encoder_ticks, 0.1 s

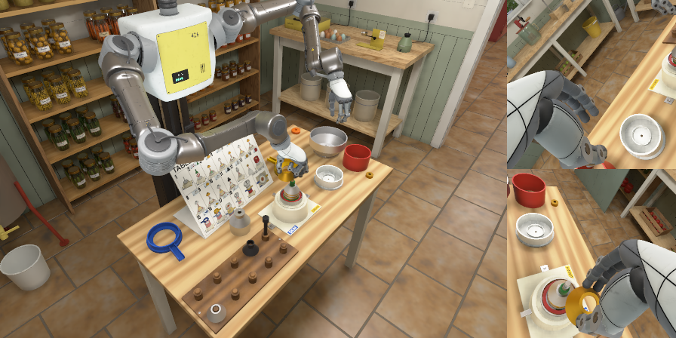R joints 61 31 -71 105 54 -66 48, 583 48 230, -25 -2 -97, 74 64 -20, 39, tips 14 21 134, 26 74 135, 7 79 136, -11 45 63. L joints 49 95 -79 125 49 -26 43, 542 408 282, 0 0 -100, -91 41 0, 42, tips 14 -21 134, 26 -80 135, 7 -80 135, -11 -44 71. Torso joints 869. Base. Camera 1123 -687 971, -54 56 -63, 72 69 -1
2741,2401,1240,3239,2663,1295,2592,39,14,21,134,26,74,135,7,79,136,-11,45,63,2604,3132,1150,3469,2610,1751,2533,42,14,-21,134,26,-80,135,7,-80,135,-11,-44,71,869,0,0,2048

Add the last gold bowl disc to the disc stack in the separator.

2747,2345,1236,3198,2649,1298,2607,24,12,27,133,26,72,135,7,75,134,-11,45,64,2604,3132,1151,3469,2609,1750,2534,43,14,-22,134,26,-80,135,7,-80,135,-11,-44,70,869,0,0,2048
